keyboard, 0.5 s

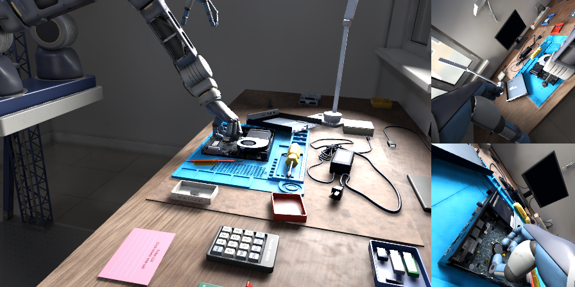R 37 348 965, -3 99 -11, 85 -3 -53, 11, tips 14 22 91, 14 56 92, 5 37 62, -8 34 55. L -54 35 1205, 0 100 0, -96 0 28, 81, tips 13 10 103, 18 -89 104, 3 -89 105, -11 -90 102. Camera 362, 1 35 94, 100 -2 0

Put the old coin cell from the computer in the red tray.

R> x11 thumb 2 16 -11 index 3 -18 -13 middle 0 0 -3 ring 0 0 -1
